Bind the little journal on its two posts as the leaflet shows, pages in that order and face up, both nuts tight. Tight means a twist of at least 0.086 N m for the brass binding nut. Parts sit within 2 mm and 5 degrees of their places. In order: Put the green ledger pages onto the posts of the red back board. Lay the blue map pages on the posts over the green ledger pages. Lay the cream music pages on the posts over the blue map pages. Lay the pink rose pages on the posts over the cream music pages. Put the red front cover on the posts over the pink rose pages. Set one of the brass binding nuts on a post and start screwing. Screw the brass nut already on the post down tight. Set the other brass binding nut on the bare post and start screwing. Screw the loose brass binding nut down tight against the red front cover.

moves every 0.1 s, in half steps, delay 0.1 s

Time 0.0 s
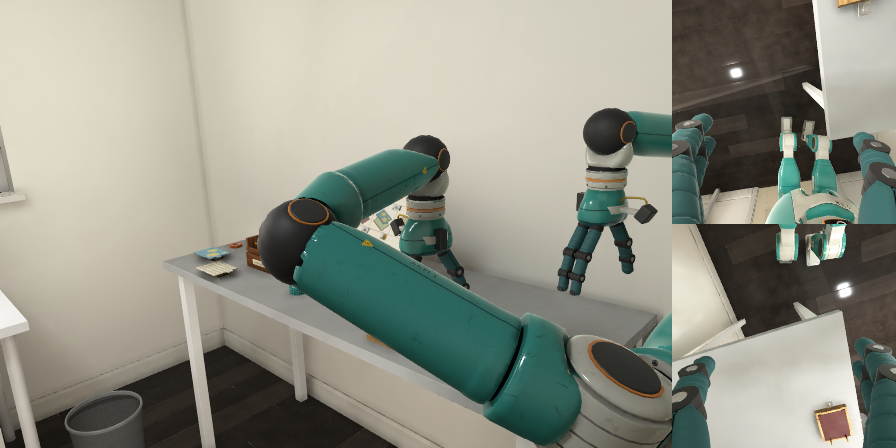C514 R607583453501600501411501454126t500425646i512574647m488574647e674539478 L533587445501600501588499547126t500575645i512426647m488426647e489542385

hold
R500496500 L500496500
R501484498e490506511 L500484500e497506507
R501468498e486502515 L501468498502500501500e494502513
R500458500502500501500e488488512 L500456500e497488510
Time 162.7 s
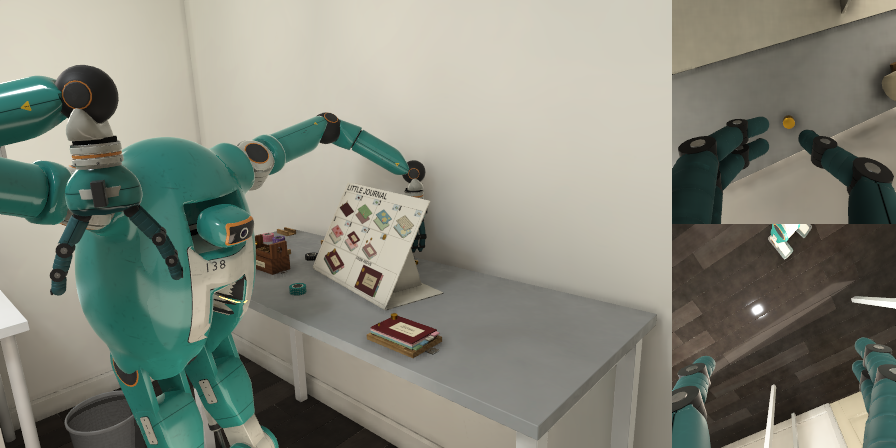C514 R423558415500600500596500528126t500425646i512574647m488574647e351515413 L558623645500600500481500598027t500522645i512478647m488478647e493528647

hold
hold
hold
L504510502
L505522504e513508491
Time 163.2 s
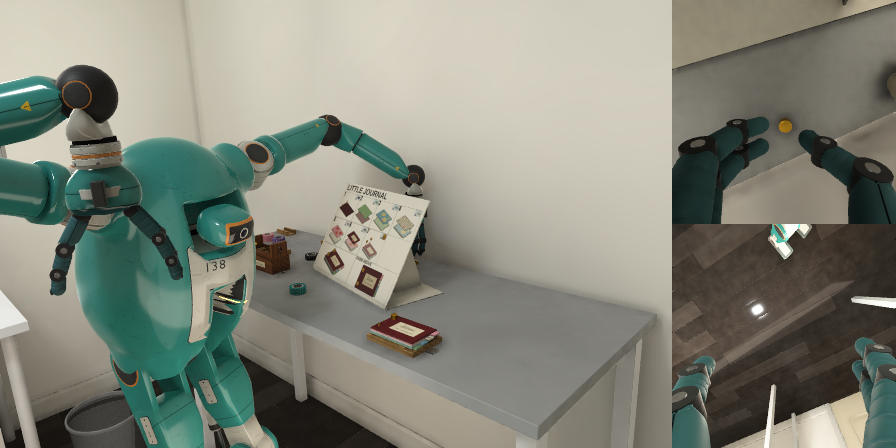C514 R423558415500600500596500528126t500425646i512574647m488574647e351515413 L558626646500600500481500598027t500522645i512478647m488478647e494529647

L503528505
L505526504
L500526504
L499520503
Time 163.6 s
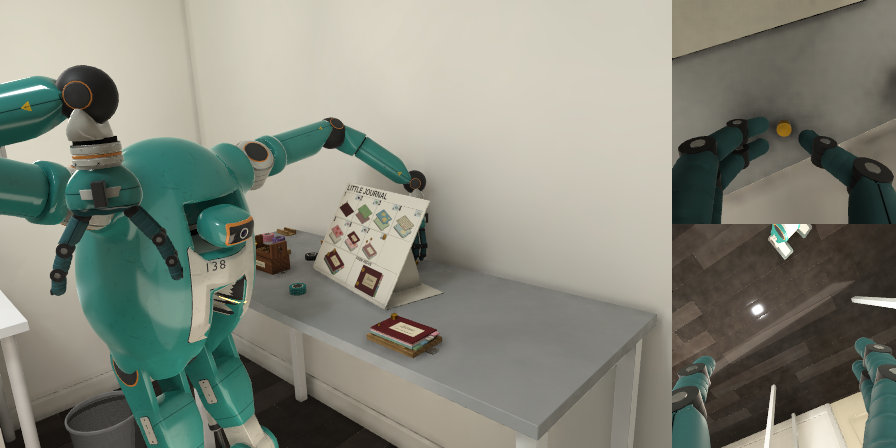C514 R423558415500600500596500528126t500425646i512574647m488574647e351515413 L559631647500600500481500598027t500522645i512478647m488478647e497532645

L500514500
L500508500
hold
L500502500
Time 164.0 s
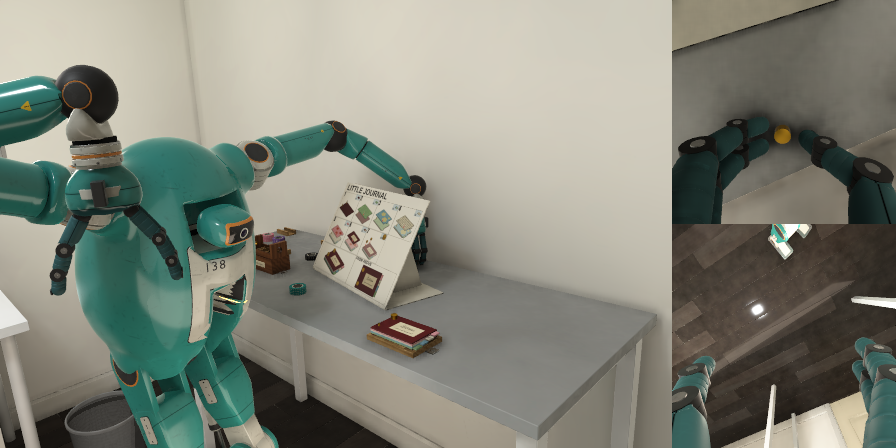C514 R423558415500600500596500528126t500425646i512574647m488574647e351515413 L559634647500600500481500598027t500522645i512478647m488478647e498534645

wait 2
Lt500496501i500505500m500505500
Lt500496500
Lt500496500i500505500m500505500
Lt500495500i500506500m500505500
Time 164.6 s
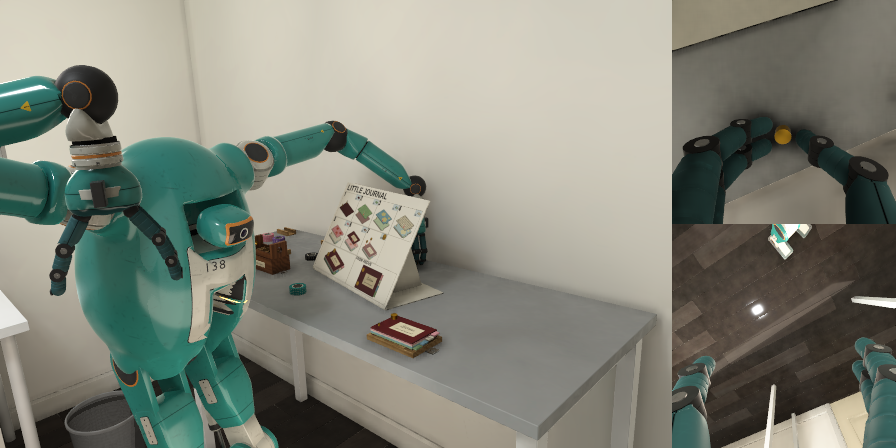C514 R423558415500600500596500528126t500425646i512574647m488574647e351515413 L559634647500600500481500598020t500519645i512482647m488482647e498534645

Lt500495500i500505500m500505500
Lt500495500i500506500m500505500
Lt500495500i500506500m500505500
Lt500495500i500506500m500505500
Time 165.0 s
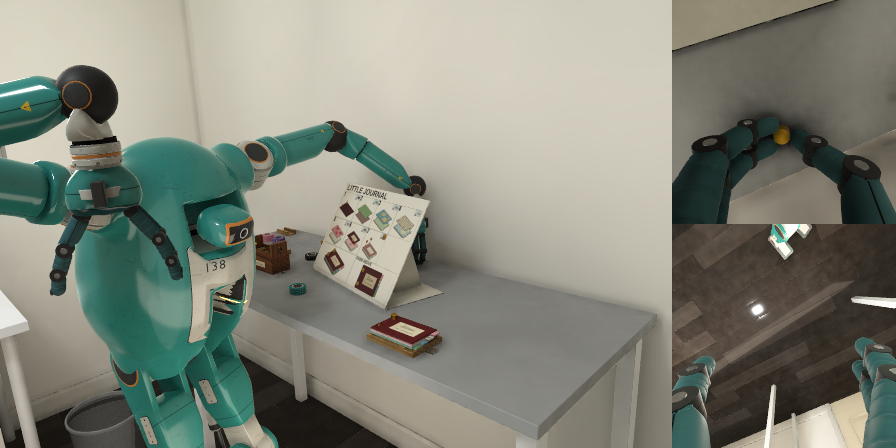C514 R423558415500600500596500528126t500425646i512574647m488574647e351515413 L559634647500600500481500598010t500514645i512487647m488487647e498534645

Lt500500499i500501500m500502500
Lt500497498i500503498m500503498
Lt500494497i500504498m500504498
hold
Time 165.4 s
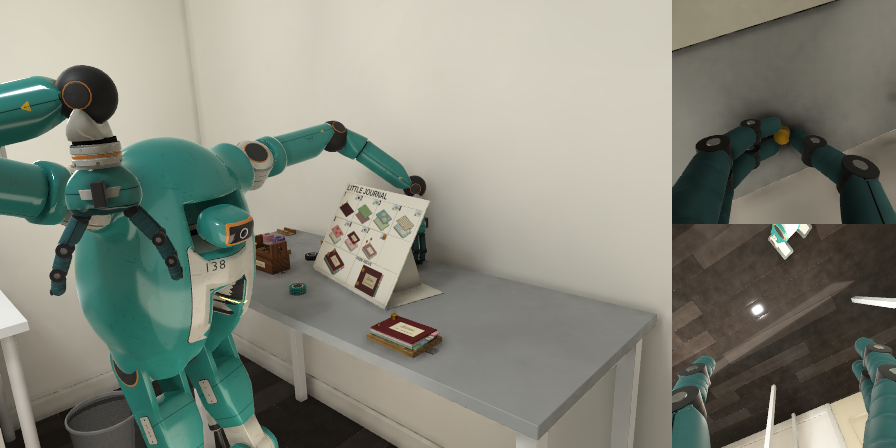C514 R423558415500600500596500528126t500425646i512574647m488574647e351515413 L559634647500600500481500598007t500513645i512489647m488489646e498534645

Lm500503499
hold
hold
L500486500
L499468498
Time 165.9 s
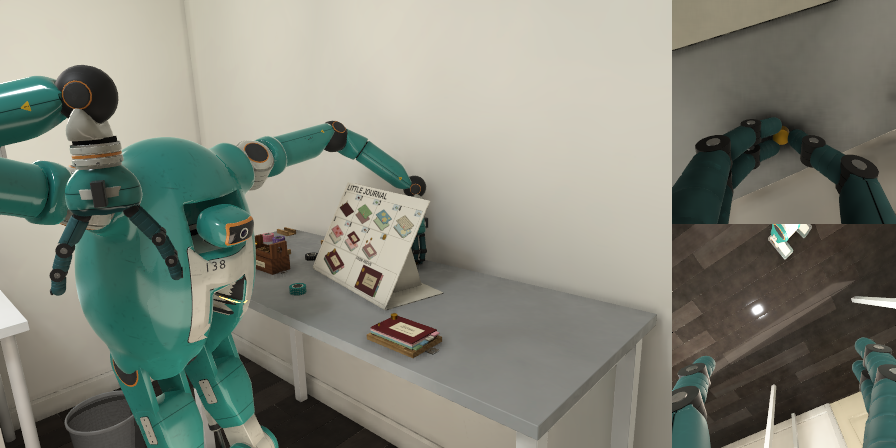C514 R423558415500600500596500528126t500425646i512574647m488574647e351515413 L559634647500600500481500598006t500512645i512490647m488489646e498534645

L500444500
L499428498
L501418497
L500414493
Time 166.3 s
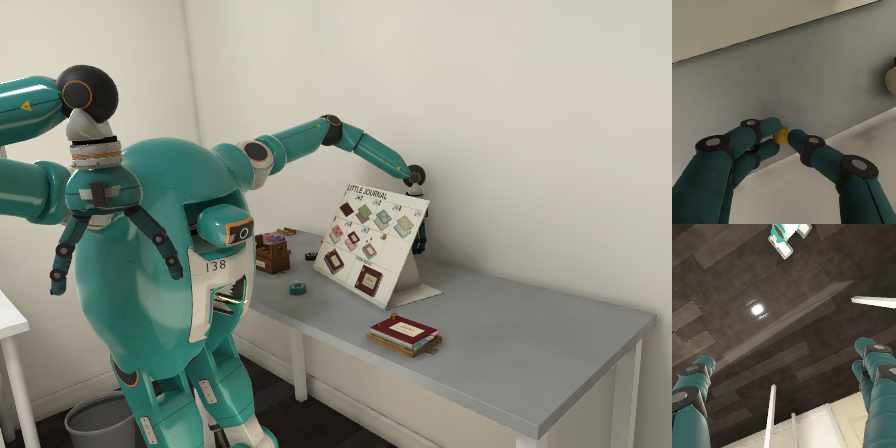C514 R423558415500600500596500528126t500425646i512574647m488574647e351515413 L559624647500600500481500598006t500512645i512489647m488489646e494528646

L499410484
L500406474
L501402457
L501400442500502500500
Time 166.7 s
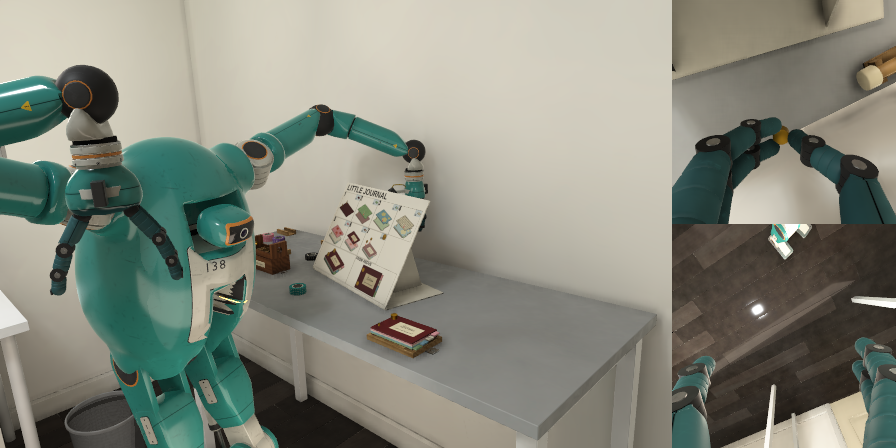C514 R423558415500600500596500528126t500425646i512574647m488574647e351515413 L559604644500600500481500598006t500512645i512489647m488489646e488521649

L501400428500506500500
L501400421500508500500
L499404417500510500500
L497406414499512503500
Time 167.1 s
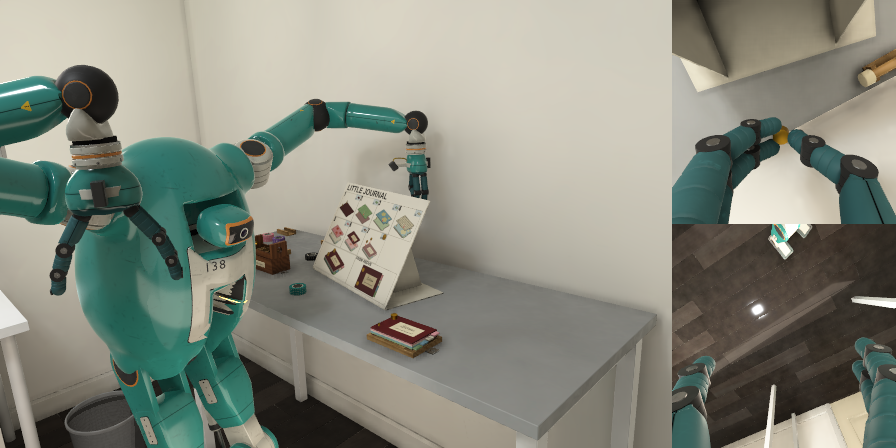C514 R423558415500600500596500528126t500425646i512574647m488574647e351515413 L558582629501600500485500599006t500512645i512489647m488489646e486517649

L489414409499512503500
L479428404500512500500
L463446395500514500500
L451468391500514500500
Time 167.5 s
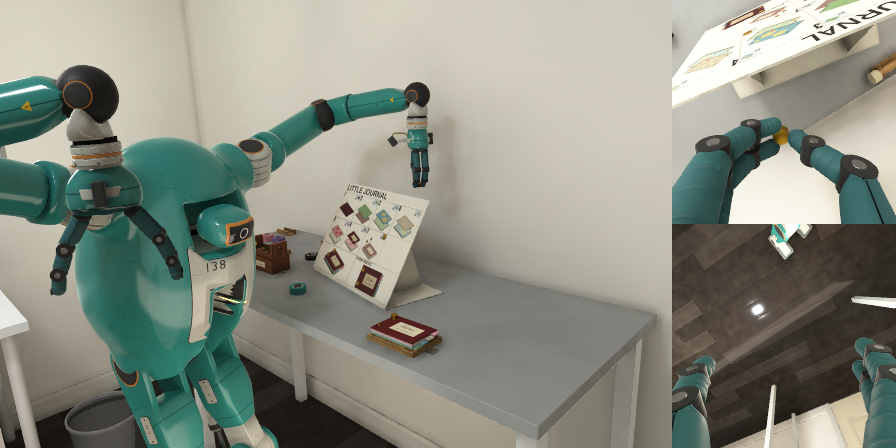C514 R423558415500600500596500528126t500425646i512574647m488574647e351515413 L556563609501600500494500600006t500512645i512489647m488489646e491518645

L444490388498514501500
L443508389498512501500e529502474
L451530391498512501500e534504468
L459548393498514501500
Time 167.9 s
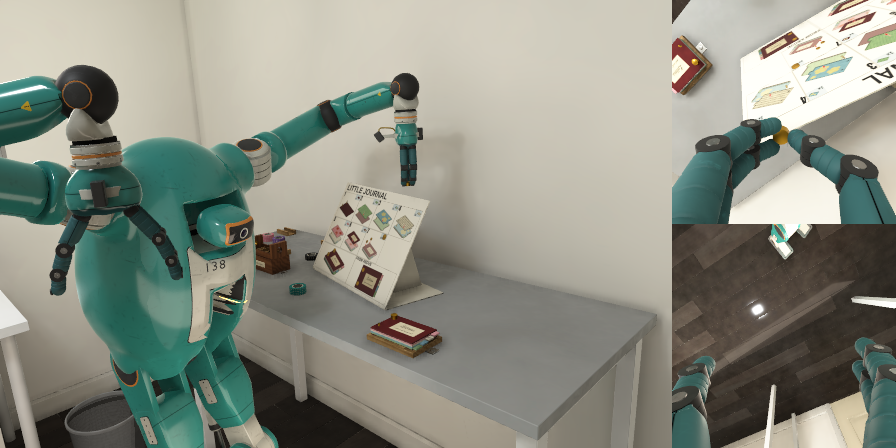C514 R423558415500600500596500528126t500425646i512574647m488574647e351515413 L544560586501600501504499600006t500512645i512489647m488489646e497519641

L464568397499514503500
L469574401498512501500
L472578401498512501500
L472578401498514501500
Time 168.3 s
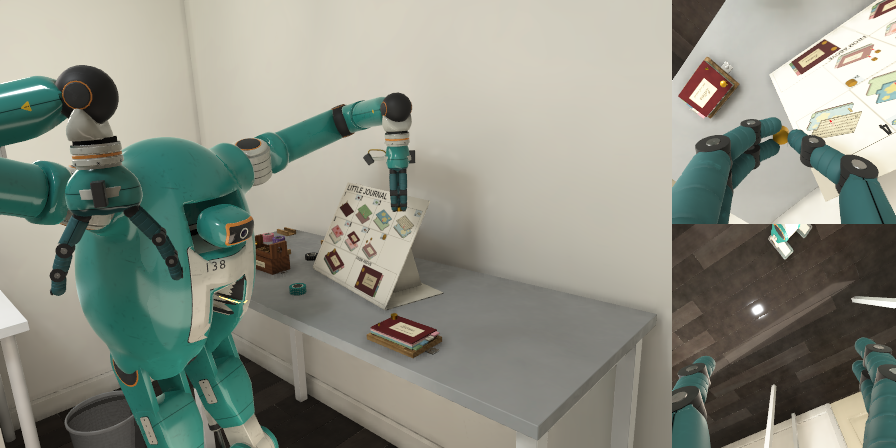C514 R423558415500600500596500528126t500425646i512574647m488574647e351515413 L536573563500600501514499599006t500512645i512489647m488489646e507523631

L471578400498514501500
L471578400499514498500
L471578404499514498500
L472580406498512501500e531546416
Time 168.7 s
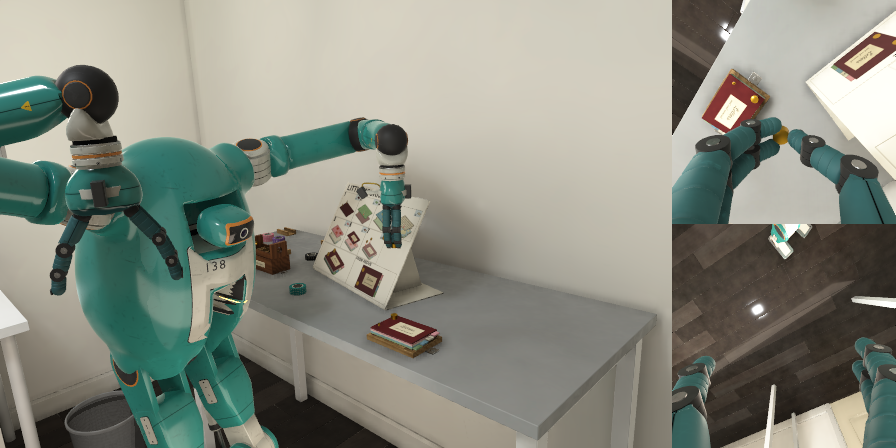C514 R423558415500600500596500528126t500425646i512574647m488574647e351515413 L530590541500600501524499597006t500512645i512489647m488489646e518533614

L477586417498512501500e523548421
L480592429499512498500e515552431
L485590450499510498500
L489576469497506499500
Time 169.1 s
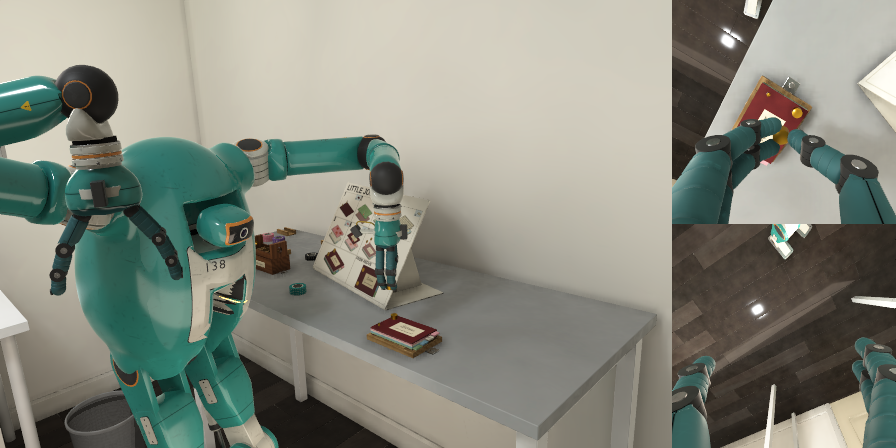C514 R423558415500600500596500528126t500425646i512574647m488574647e351515413 L525609523500600501533499594006t500512645i512489647m488489646e524544597

L494558483
L496538491500502500500
L498518494
hold
